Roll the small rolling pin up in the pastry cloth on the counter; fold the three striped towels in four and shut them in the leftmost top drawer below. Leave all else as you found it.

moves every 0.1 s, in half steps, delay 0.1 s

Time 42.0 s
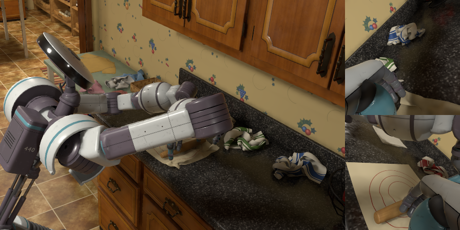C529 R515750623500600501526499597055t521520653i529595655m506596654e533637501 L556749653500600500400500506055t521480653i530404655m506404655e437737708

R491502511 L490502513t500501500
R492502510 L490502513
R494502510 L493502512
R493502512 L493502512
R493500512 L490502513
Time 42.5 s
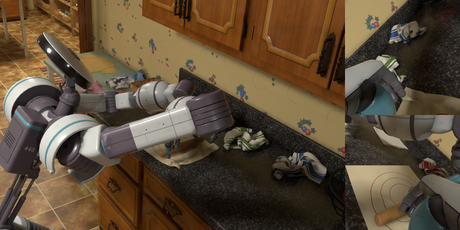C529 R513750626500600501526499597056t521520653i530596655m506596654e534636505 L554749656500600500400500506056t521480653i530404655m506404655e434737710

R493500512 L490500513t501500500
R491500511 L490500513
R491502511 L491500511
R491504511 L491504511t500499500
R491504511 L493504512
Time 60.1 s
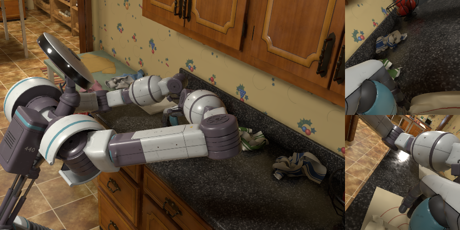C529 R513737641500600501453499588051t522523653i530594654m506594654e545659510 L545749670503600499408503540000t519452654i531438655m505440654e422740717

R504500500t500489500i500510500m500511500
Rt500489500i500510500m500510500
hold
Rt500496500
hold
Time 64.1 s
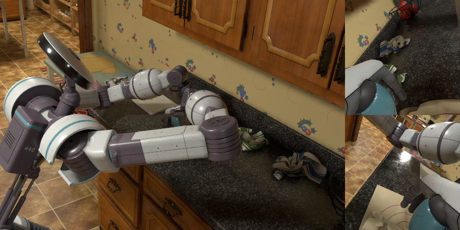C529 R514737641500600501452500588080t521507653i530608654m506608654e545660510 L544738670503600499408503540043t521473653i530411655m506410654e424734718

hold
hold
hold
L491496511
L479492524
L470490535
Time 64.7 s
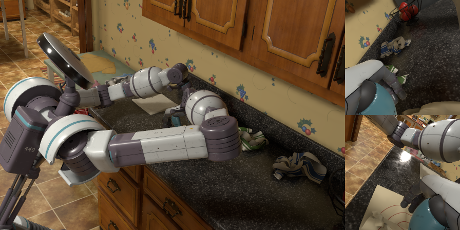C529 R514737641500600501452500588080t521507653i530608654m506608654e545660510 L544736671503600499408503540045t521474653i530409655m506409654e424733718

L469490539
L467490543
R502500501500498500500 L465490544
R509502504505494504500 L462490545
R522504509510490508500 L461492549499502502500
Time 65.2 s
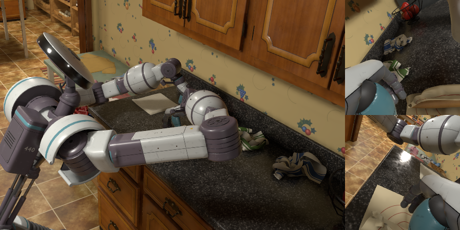C529 R514737641500600501452500588080t521507653i530608654m506608654e545660510 L536733681503600499408504540045t521474653i530409655m506409654e415732723

R548508520513486510500 L461492549501502503500
R571512532517484511500 L462492551501502503500
R584518539518484514500 L461492549500504504500
R581522535518484514500 L460494550500504504500e461486516
R558522526519486512500 L460494550501504503500
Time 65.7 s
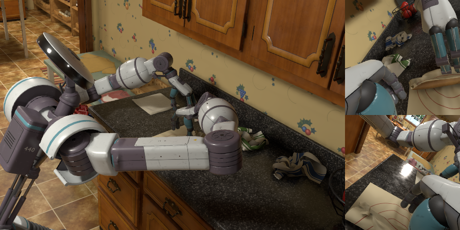C529 R527740647490599512442484580080t521507653i530608654m506608654e549675511 L525731693502600499409502542045t521474653i530409655m506409654e405731727

R535522514519488512500 L458496550501504503500
R516524504518494514500 L458500545501504503500
R506528500519498517500 L459500542499504502500
R502532501519500517500 L461500538500504500500
R499532502518500514500 L464500535500504500500
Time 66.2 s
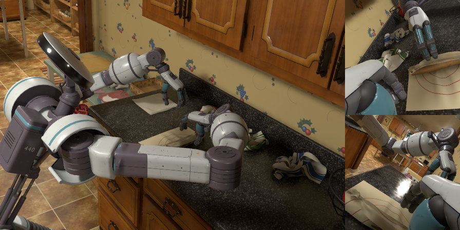C529 R535745652477593527439464571080t521507653i530608654m506608654e551691511 L515730706500600500411500545045t521474653i530409655m506409654e394729730

R496528505514500512500 L467500534501504503500
R496524505513500512500 L471500529499504502500
R498516504 L482500517
L493502506
R500500500
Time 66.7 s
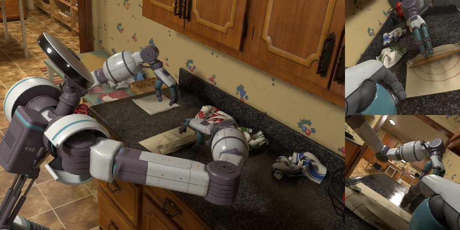C529 R534752653467587538443450566080t521507653i530608654m506608654e550702509 L507730713500600500412501548045t521474653i530409655m506409654e386729732

hold
hold
R496500505
R492500510
R490500513
R490502513
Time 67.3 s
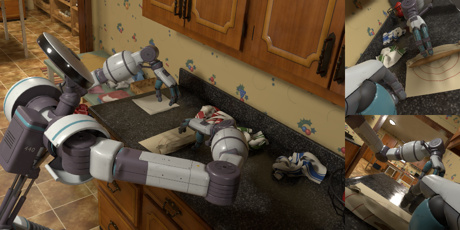C529 R534752654468587538443450566080t521507653i530608654m506608654e550702510 L507730713500600500412500548045t521474653i530409655m506409654e387729732

R490502513502500501500
R490500513
R490500513
R491500511
R492500510
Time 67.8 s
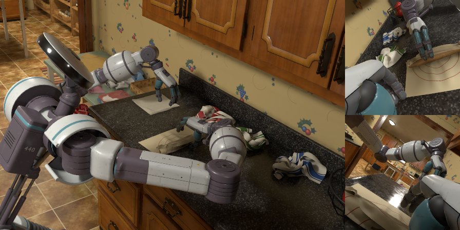C529 R531752657467586538443450565080t521507653i530608654m506608654e551702513 L507730713500600500412500548045t521474653i530409655m506409654e387729732

R494498508
R495496507
R495492507
R496484505
R496478505
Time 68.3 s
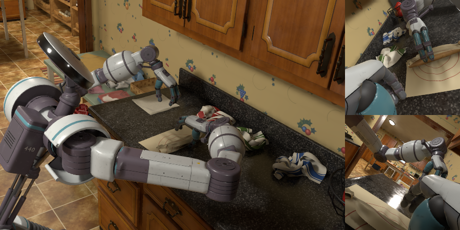C529 R530751659467586538443450565080t521507653i530608654m506608654e551702514 L507730713500600500412500548045t521474653i530409655m506409654e387729732

R496478505
R496480505498500499500
R495484507
R492484510497500497500
R491488511
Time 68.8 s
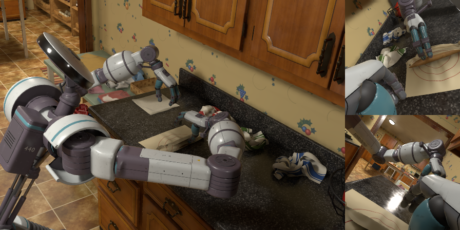C529 R529746661468587538443450566080t521507653i530608654m506608654e552699515 L507730713500600500412500548045t521474653i530409655m506409654e387729732

R491488511497500497500
R491494511
R491494511497500497500
R493496512495500496500
R493494512495500496500
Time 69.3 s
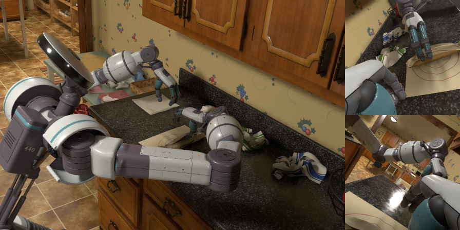C529 R526744663470589535442454567080t521507653i530608654m506608654e552695519 L507730713500600500412500548045t521474653i530409655m506409654e387729732

R492496510495500496500
R492498508
R496498505
hold
hold
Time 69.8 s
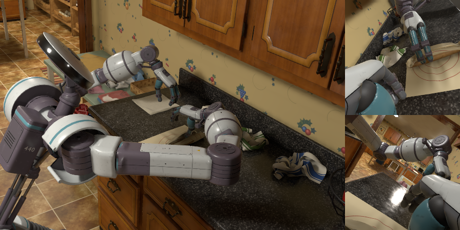C529 R525743666472590533441457568080t521507653i530608654m506608654e552692522 L507730713500600500412500548045t521474653i530409655m506409654e387729732

hold
R496500505498500499500
R492500508495500496500
R490500509495500496500
R487502510495500496500
R487504510495500496500
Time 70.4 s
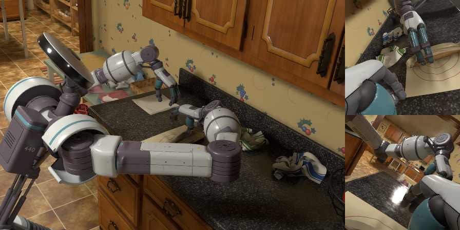C529 R524743667474591531440460569080t521507653i530608654m506608654e552690524 L507730713500600500412500548045t521474653i530409655m506409654e387729732

R489502511494500493500
R487504510494500493500
R485504511493500495500
R485506511492500494500
R485506509492500492500
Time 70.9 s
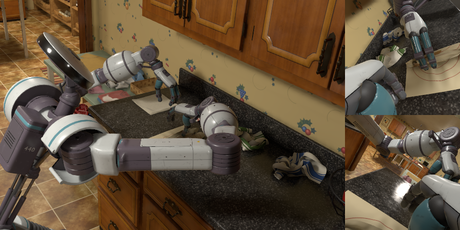C529 R520744669478594526438466571080t521507653i530608654m506608654e552685528 L507730713500600500412500548045t521474653i530409655m506409654e387729732

R483508510492500492500
R484510508492500492500
R484510508490500492500
R484512507490500492500
R486512507492500492500
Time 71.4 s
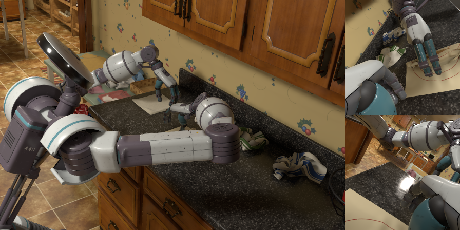C529 R517746671484597519437474573080t521507653i530608654m506608654e552679535 L507730713500600500412500548045t521474653i530409655m506409654e387729732

R487512505492500492500
R488512504492500492500
R490510504492500492500
R490512504493500495500
R490510504493500495500
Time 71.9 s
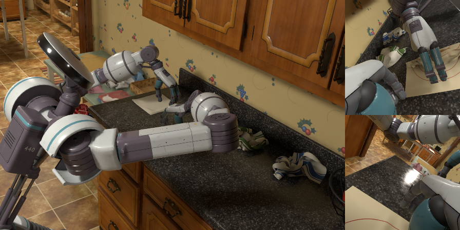C529 R514750672490599512435484575080t521507653i530608654m506608654e550672541 L507730713500600500412500548045t521474653i530409655m506409654e387729732

R491510501493500495500
R491508501495500496500
hold
hold
hold
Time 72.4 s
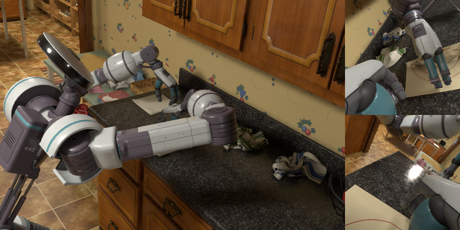C529 R511752673494600507435491575080t521507653i530608654m506608654e549669545 L507730713500600500412500548045t521474653i530409655m506409654e387729732

R507474494504500502500
R511450489508500506500t500499500i500501500m500502500
R520446478513500510500
R526464468515500515500
R539480458518500518500t500496500i500504500m500504500
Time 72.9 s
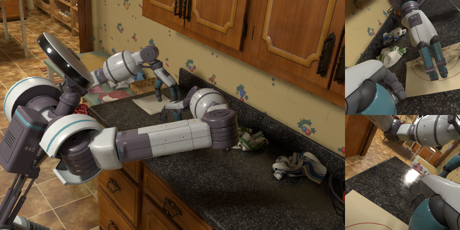C529 R513744671491599512435485575082t521507653i530609654m506609654e550670538 L507730713500600500412500548045t521474653i530409655m506409654e387729732

R547494448522500520500t500498500i500502500m500501500
R554500436522500520500t500496500i500504500m500504500
R558502429520500519500t500498500i500501500m500501500
R557502430518500518500t500495500i500505500m500505500
R551504439515500515500t500495500i500505500m500505500
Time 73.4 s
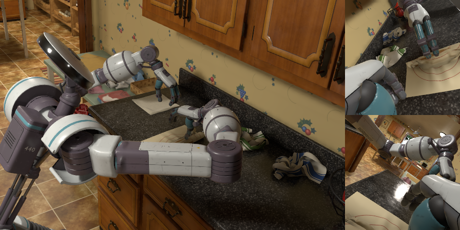C529 R525741657476592530440462570090t521503653i530613655m506613654e551688515 L507730713500600500412500548045t521474653i530409655m506409654e387729732

R532504464
R512502487
L499500502
hold
hold
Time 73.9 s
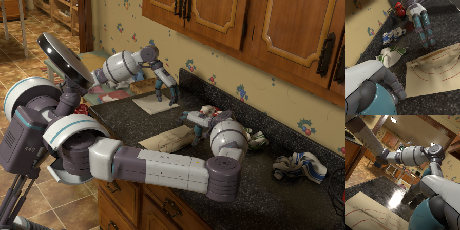C529 R531741650470588536442453567100t521498653i530618655m506618654e550694505 L507730713500600500412500548045t521474653i530409655m506409654e387729732

hold
hold
R501502498
hold
R500500500
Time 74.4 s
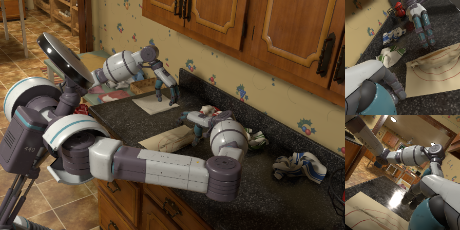C529 R531741649470588536442453567100t521498653i530618655m506618654e550694505 L507730713500600500412500548045t521474653i530409655m506409654e387729732

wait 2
Rt506503501i500504499m500501500
Rt540526500i501518495m500513500
Rt567559485i503535486m500536495
Rt564588461i506545475m501553485
Rt522598444i506537474m501553474
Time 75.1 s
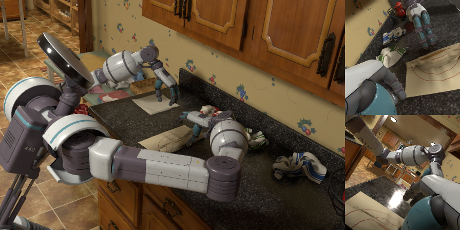C529 R531741649470588536442453567093t561522653i531636649m505634654e550694505 L507730713500600500412500548045t521474653i530409655m506409654e387729732

Rt485576452m501529483
Ri502511490m500513489
Rt486513492i501506494m500507493
Rt492504498
R501512498502500501500t496502499i500501498
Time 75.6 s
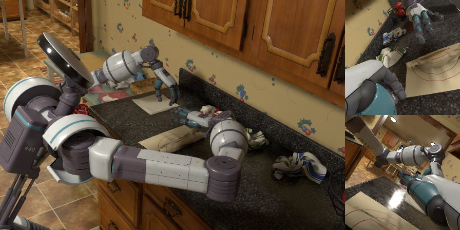C529 R531741649470588536442453567035t576626593i538676621m506686630e550694505 L507730713500600500412500548045t521474653i530409655m506409654e387729732

R503532497501500503500t497501500
R507552494500500504500t499501500
R509562495500500504500
R509570495502500505500
R509572495502500505500t500500499
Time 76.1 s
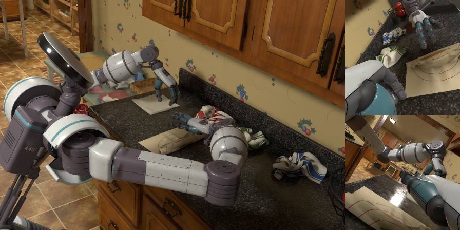C529 R532750648468587536444451567035t573628592i538677619m506689626e550699505 L507730713500600500412500548045t521474653i530409655m506409654e387729732

R509568495500502504500t501500500e500526506
R508560497501502503500t499500500e500510504
R505542498
R503520497500500500500t499500500
hold
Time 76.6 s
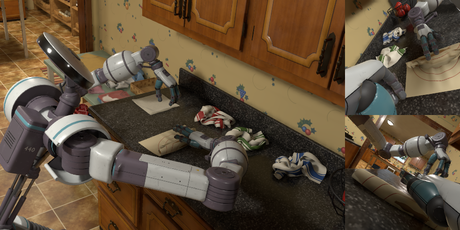C529 R534766647465586538446449567035t573628592i538677619m506689626e549706506 L507730713500600500412500548045t521474653i530409655m506409654e387729732

hold
hold
hold
R499500502
hold
R499500502
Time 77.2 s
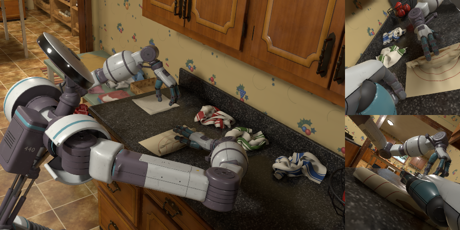C529 R534767647465586538446449567035t572628592i538677619m506689626e549706506 L507730713500600500412500548045t521474653i530409655m506409654e387729732

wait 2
R500502500
R500508500
R500512500
R500512500
R500510500
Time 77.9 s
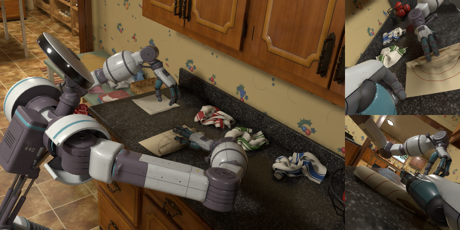C529 R534768647465586538446449567035t572628592i538677619m506689626e549707507 L507730713500600500412500548045t521474653i530409655m506409654e387729732

R500512500
R500512500
R500512500e501500507
R500512500e501494503
R500512500
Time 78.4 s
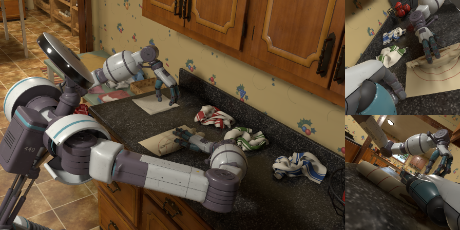C529 R534771647465586538446449566035t572628592i538677619m506689626e549708507 L507730713500600500412500548045t521474653i530409655m506409654e387729732

R500512500
R500512500
R500512500
R500498500t500500501
hold
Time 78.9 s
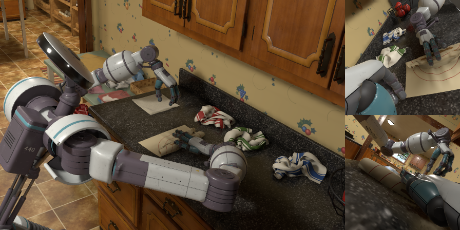C529 R534773648465586538446449566035t573628590i538677619m506689626e550708508 L507730713500600500412500548045t521474653i530409655m506409654e387729732

hold
hold
Rt500499500
R500500500t501500500
Rt499500500
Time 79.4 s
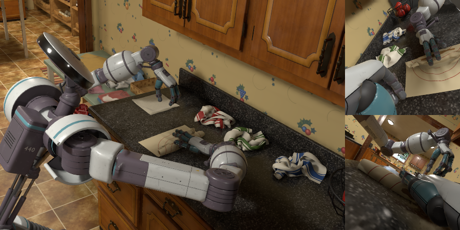C529 R534773648465586538446449567035t573628592i538677619m506689626e550708508 L507730713500600500412500548045t521474653i530409655m506409654e387729732

hold
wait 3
R502502496499500502500
R505504493
R508506492
R507506494
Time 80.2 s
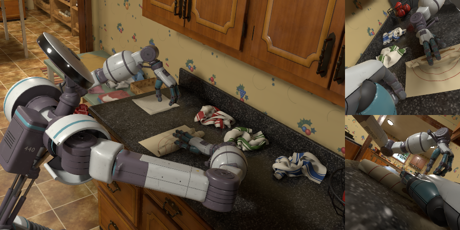C529 R534773647464586537446449567035t572628592i538677619m506689626e549708508 L507730713500600500412500548045t521474653i530409655m506409654e387729732

R503506497
R501504498
hold
R500502500
R503502497
